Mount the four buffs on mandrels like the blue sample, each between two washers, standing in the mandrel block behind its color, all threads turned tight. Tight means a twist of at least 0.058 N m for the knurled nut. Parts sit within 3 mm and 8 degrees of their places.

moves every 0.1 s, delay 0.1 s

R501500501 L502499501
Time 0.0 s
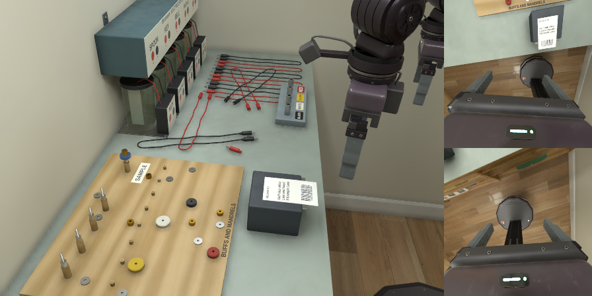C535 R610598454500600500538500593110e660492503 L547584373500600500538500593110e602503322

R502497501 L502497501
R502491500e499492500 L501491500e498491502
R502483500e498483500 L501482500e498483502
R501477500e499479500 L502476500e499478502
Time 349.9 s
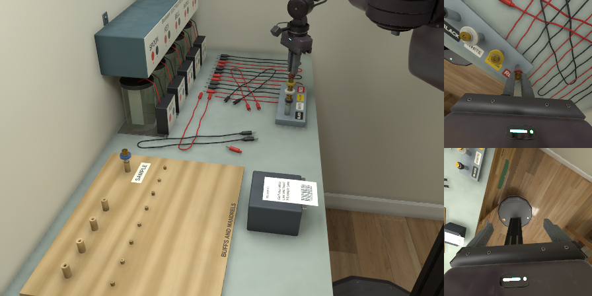C535 R617576493500600500593500536110e687470490 L557633557499600501472499596013e551535486

L500502496499513499500
L500502496499512500500
L500502496500508500500
L500502496500501500500
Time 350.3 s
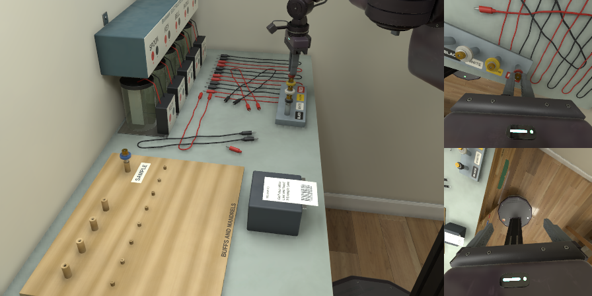C535 R617576493500600500593500536110e686469490 L557633557500600500490500599013e551534486

L500502496499484499500
L500502496499471500511
L500502496500479500500
hold
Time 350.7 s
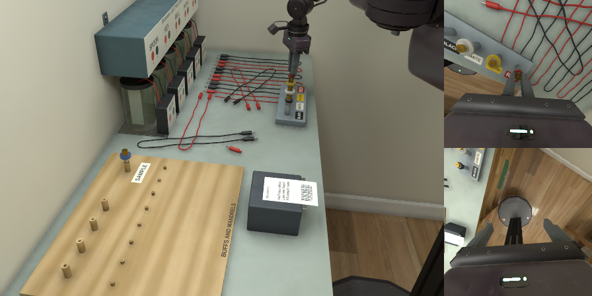C535 R617576493500600500593500536110e686469490 L557633557500600500470500595013e551536486

hold
L500501496499499500500
hold
hold
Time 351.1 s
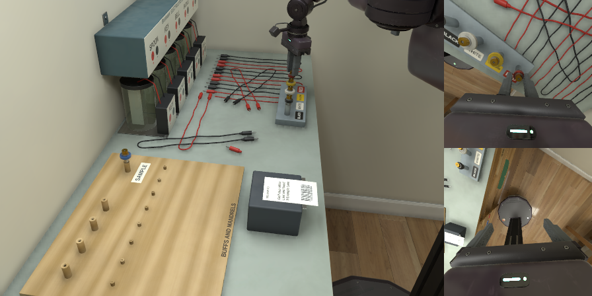C535 R617576493500600500593500536110e686469490 L556634557500600500464500593024e551536486

hold
L499493498501500500540
L498487497501500500540
L489480493500500500540
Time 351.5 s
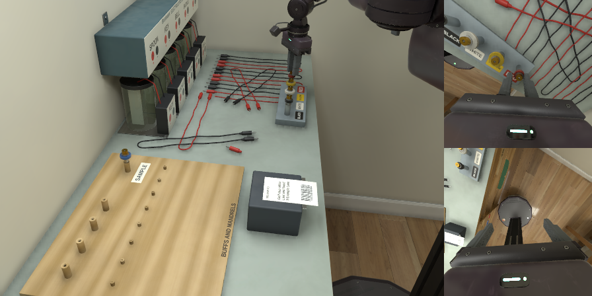C535 R617576493500600500593500536110e687469490 L557633557500600500464500593024e550535486

L478475488500500500540
L464475483500500500540
L454478479
L454484478
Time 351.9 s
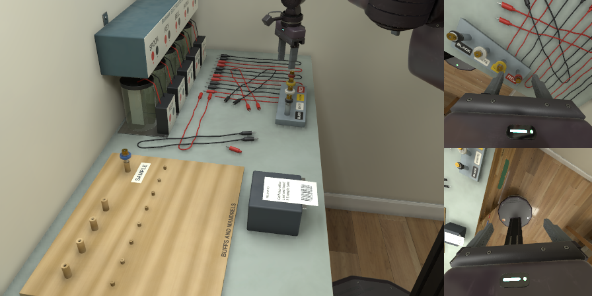C535 R617576493500600500593500536110e687469490 L547623553499600500464499593068e539527482

L459489480
L467493485
L476496489
L485500491
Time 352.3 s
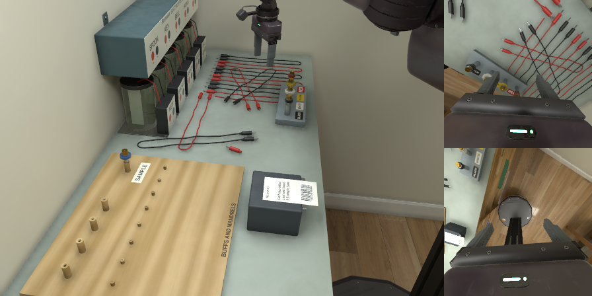C535 R617576493500600500593500536110e687469490 L529618545500600500464499593079e526522474

L492501495
L496501497500500500500
hold
hold
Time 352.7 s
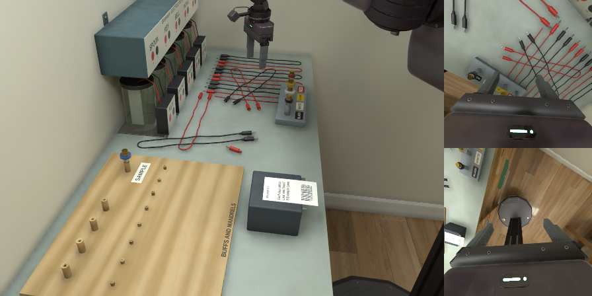C535 R617576493500600500593500536110e686469490 L524618543500600500464500593079e523521472

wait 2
L502499499
L502499500
L502500501
hold
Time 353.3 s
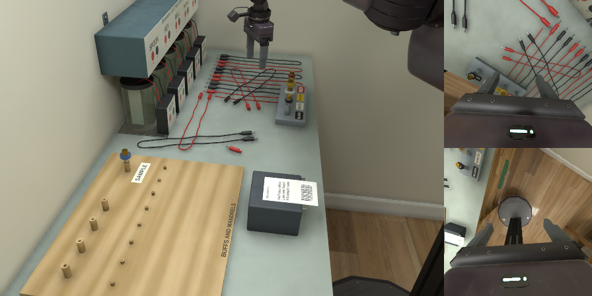C535 R617576493500600500593500536110e686469490 L524618543500600500464500593079e523522472

hold
hold
hold
hold
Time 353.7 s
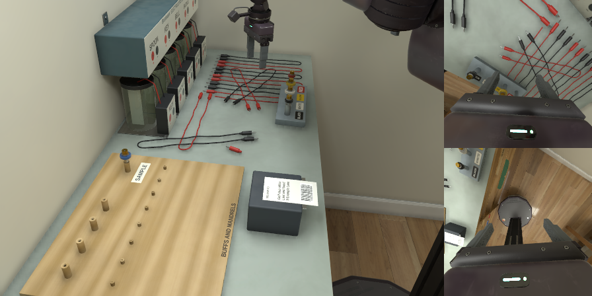C535 R617576493500600500593500536110e686469490 L524619543500600500464500593079e524522472

hold
hold
hold
hold
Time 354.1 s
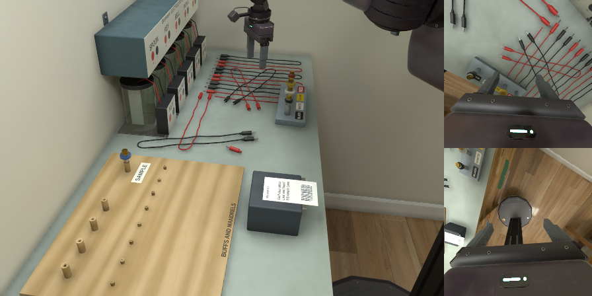C535 R617576493500600500593500536110e686469490 L524619543500600500464500593079e524522472

hold
hold
hold
hold
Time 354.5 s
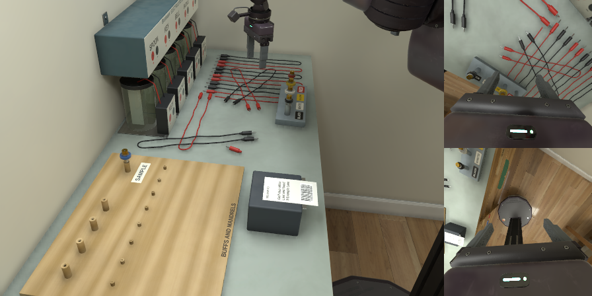C535 R617576493500600500593500536110e686469490 L524619543500600500464500593079e524522472

done
